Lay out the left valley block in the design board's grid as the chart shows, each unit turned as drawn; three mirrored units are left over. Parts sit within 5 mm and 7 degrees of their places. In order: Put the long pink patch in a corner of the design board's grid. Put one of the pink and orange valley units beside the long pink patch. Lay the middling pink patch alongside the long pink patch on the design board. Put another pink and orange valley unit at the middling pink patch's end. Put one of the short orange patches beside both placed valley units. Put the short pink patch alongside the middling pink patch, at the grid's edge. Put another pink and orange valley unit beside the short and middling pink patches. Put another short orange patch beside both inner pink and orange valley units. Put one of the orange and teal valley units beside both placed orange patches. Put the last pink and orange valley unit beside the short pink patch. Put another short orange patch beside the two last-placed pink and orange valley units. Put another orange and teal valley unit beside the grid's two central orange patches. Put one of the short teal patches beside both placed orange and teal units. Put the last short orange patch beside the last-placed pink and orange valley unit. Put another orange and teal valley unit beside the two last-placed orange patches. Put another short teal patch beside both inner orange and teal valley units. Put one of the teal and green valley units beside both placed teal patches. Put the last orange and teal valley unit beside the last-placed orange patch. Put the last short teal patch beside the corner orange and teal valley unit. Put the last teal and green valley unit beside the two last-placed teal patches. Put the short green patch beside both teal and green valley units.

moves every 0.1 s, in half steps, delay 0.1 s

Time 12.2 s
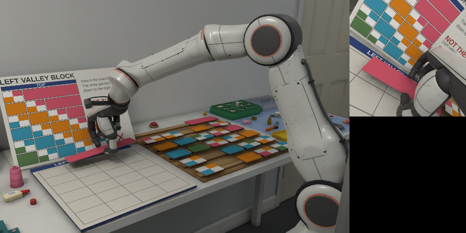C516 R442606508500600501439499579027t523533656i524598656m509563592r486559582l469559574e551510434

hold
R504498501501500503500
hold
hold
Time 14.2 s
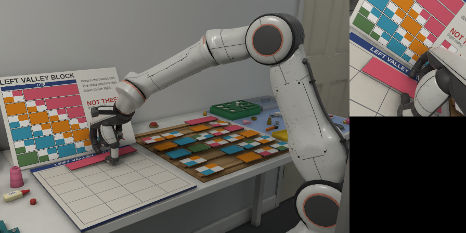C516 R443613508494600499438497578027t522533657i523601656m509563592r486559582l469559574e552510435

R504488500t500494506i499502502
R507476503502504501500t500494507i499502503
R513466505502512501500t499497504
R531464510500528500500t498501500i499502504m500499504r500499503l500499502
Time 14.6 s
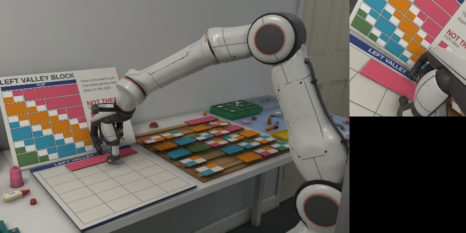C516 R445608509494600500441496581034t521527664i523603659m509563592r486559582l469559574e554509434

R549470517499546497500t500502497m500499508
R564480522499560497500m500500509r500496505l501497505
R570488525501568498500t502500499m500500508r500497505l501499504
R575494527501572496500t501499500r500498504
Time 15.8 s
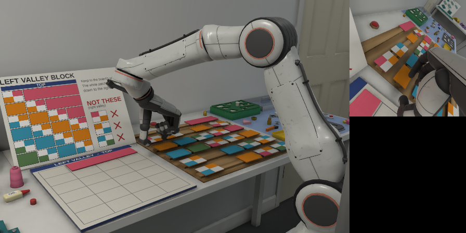C516 R489604527498600503577500564033t522528661i522604662m509562605r486557594l469556584e549513441

R577502529496574499500
R577502527496572499500
R579502528496572499500
R578500530496574499500
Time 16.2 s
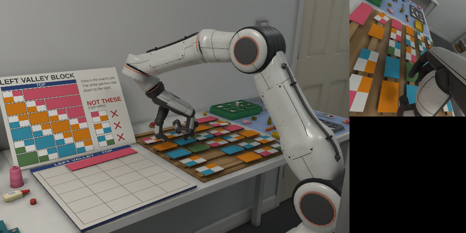C516 R506604533499600503599501514033t522528661i522604662m509562605r486557594l470556584e547518451

R578502530496574499500
R578504530496574500500
R579506528497572501500
R579506528497572501500
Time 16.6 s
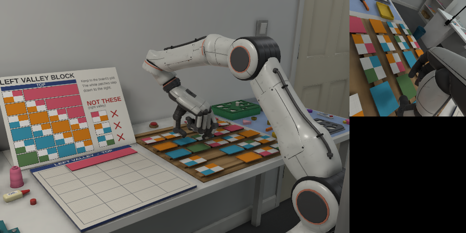C516 R522604539499600502592502460033t522528661i522604662m509562605r486557594l470556584e549525464

R577506527497572501500
R570506525500564500500
R557506520500552500500
R538502512500536500500
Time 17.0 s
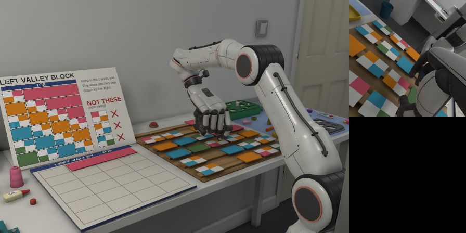C516 R536605545499600502563502422033t522528661i522604662m509562605r486557594l470556584e556530474

R521502506500518500500
R508500501500506500500
hold
hold
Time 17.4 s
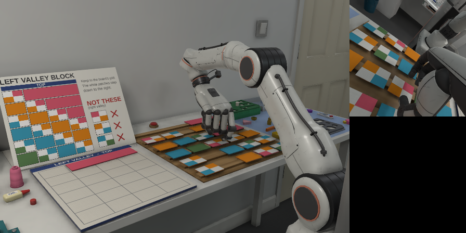C516 R539606546499600501556502417033t522528661i522604662m509562605r486557594l470556584e557531476

hold
R499514497
R499528497
R499528497
R501518498t501503495i501497495
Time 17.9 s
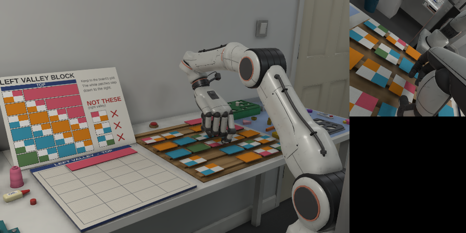C516 R539610546499600501556501417033t522528661i522604662m509562605r486557594l470556584e557532476

R501510498t501505493i501495494
R501508498t501504495i501496496
R501506498t501503498i501496499
R501504498i501495500
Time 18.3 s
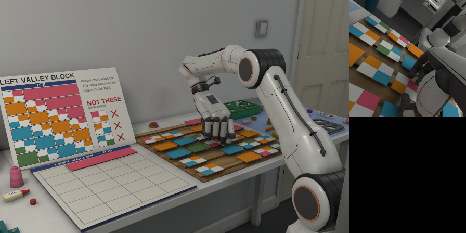C516 R539613546499600501556501417026t523533655i523599657m509562605r486557594l470556584e557532476

R501502498t499497503i500499500
Rt499501502i500498499m500500499r500500498l500500499
Rt499503501i500497498m500500495r500500496l501500496
Rt500504500r500500496
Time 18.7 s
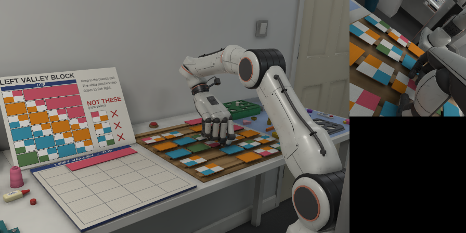C516 R539613546499600502556502417027t523532657i524598656m509562604r486557593l470556584e557532476

Rt501504498m500500495r500500496l501501496
R500494500m500500496r500500496l501501496
R501484498m500500496r500501496
R495474496500496500500t501504498i501495500m500500496r500501496l500501497
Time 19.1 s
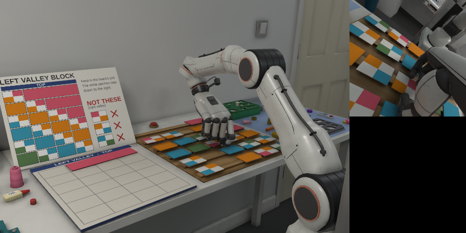C516 R538612546499600501556502417025t523533656i524598656m509562598r486556587l470557578e557532476

R485466490500488500500t500504498m500500496r500501497l500501497
R461466479500472500500
R437470468500456500500m500501497r500502498l500501498
R417480460499442497500
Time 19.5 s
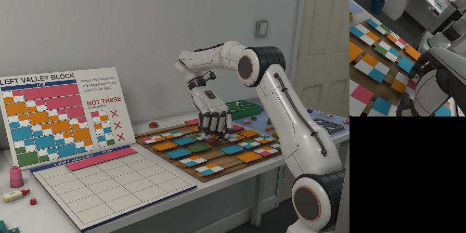C516 R533606543498600501568502427025t524533655i524598657m509562593r486557584l470558575e553528471

R405488453499430497500
R402496450501428498500r499502499
R401498451500428500500
R401498451500430500500
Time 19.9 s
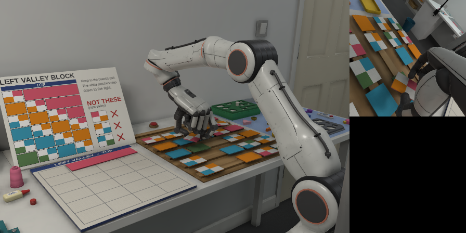C516 R512604533499600500595501470026t524533655i524598657m509563591r486560582l469559574e544524459

R401498451500430500500
R400496449502428501500
R401496451501428503500
R401496451499428502500
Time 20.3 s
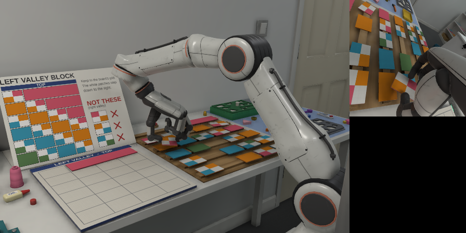C516 R491604522501600500597499524026t524533655i524597657m509563591r486560582l469559574e539520447

R403498452499428502500
R403498450501428503500
R402496450503428503500
R403498452501428503500
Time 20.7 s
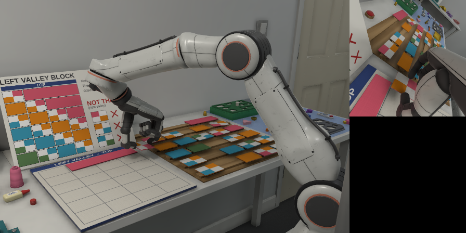C516 R469604512502600500571499571026t523533655i524597657m509563591r486560582l469559574e538518438

R403498452500428504500
R403496452500428504500
R403498452500430504500
R405502453500430504500
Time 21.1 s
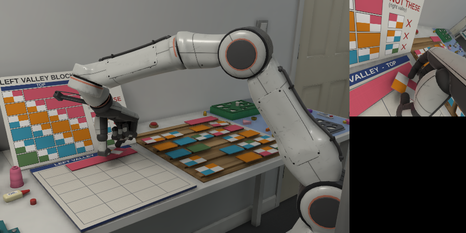C516 R448604501503600501524498597026t523533655i524597657m509563591r486560582l469559574e537516432

R405508453500428506500
R403510452498426506500
R406512455498430506500
R414512461500436506500
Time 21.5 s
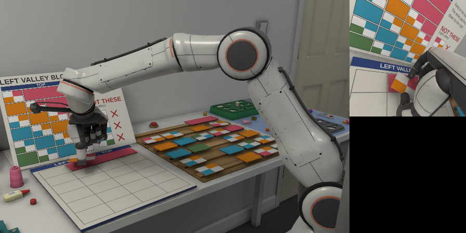C516 R426607490503600501470499595026t523533655i524598657m509563591r486560582l469559574e535518430

R429512467499446508500
R456506481499466508500
R479504492498484506500
R494500500498494506500
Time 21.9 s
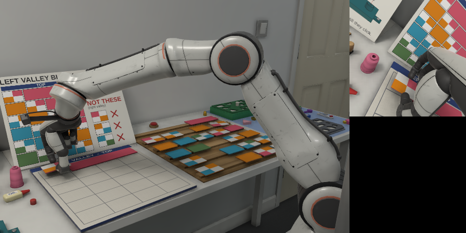C516 R413609483501600502439499580026t523533655i524598657m509563591r486560582l469559574e532519430

hold
hold
hold
R502498501
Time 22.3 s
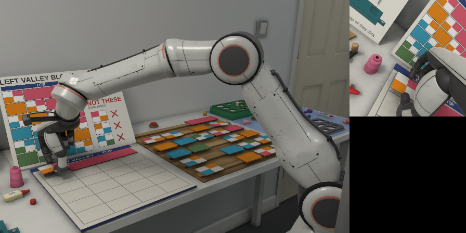C516 R412610483499600501438498579026t523533655i524598657m509563591r486560582l469559574e533519431

hold
R503500499
R503502499502498501500
R503506499
R503512499502498501500
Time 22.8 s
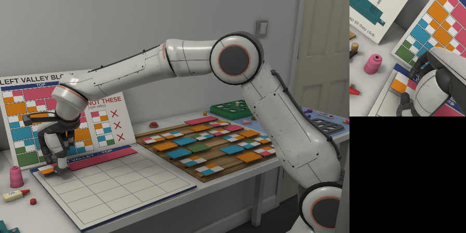C516 R412610483499600502438497578026t523533655i524598657m509563591r486560582l469559574e533519431

R504514500
R502508501
R502502501t500502500i500497499
Rt500501500i500500501
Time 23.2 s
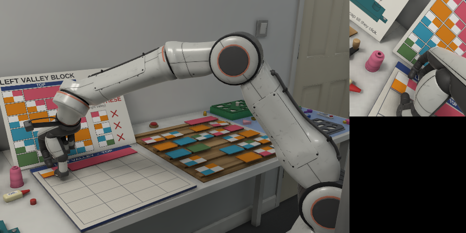C516 R412613483498600503437497578026t523533655i524598657m509563591r486560582l469559574e532519431

Rt500499500i500501500
Rt500498500i500502500
Rt500497500i500503500
Rt499497502i499504500
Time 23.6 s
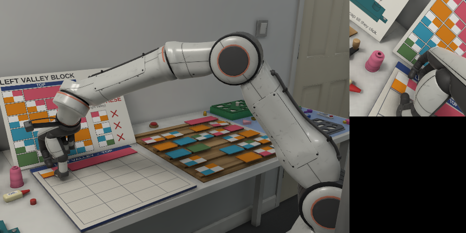C516 R412613483498600503437497578027t523532655i524598657m509563591r486560582l469559574e532519431

Rt499497502
Rt499497502
Rt499496502
hold
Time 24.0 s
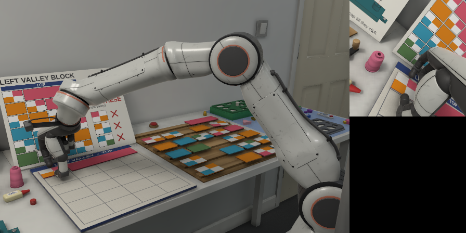C516 R412613483498600502438497578031t523531656i523602657m509563591r486560582l469559574e532519431

Rt499496502r501500500l499500500
Rt499495502
hold
R504498500r499500500l501500500
R504492500
R506482500t499493506i499503506m500499505r500498503l502498503
R512470502t499496505m500500508r500497505l501499504
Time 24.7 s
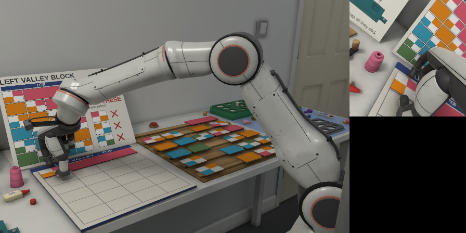C516 R412612483499600502438497578035t522526658i523602657m509563592r486560582l469558574e533519431

R531464510t499502502m500499510r500497506l501497505
R556466521t499505499m500500508r500497505l501497504
R577472534t501504499i500499500r500499504l501498504
R589482547500502500500i500499499m500500503r500500503
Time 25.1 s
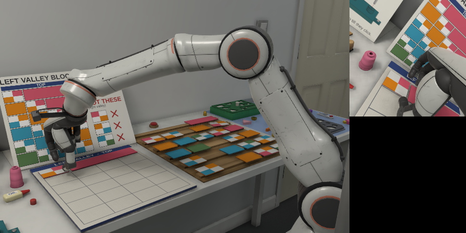C516 R420605487498600503437497578035t521527661i522605663m509562603r486556589l470554580e542513430

R594492555498502499500r500500502l501500502
R594498562r500501502l500501502
R592498567498502499500r500501502
R587498570r500501502l500501502
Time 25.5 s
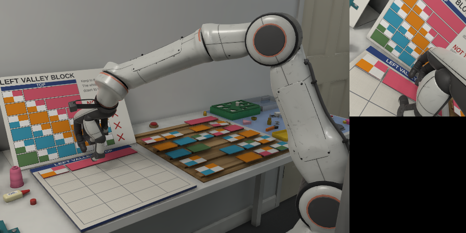C516 R440604499498600502438497578033t522528661i522604662m509562605r486556592l470555583e554508431

R587496574499502497500
R582496576
R581498578501502498500
R579498579501502498500
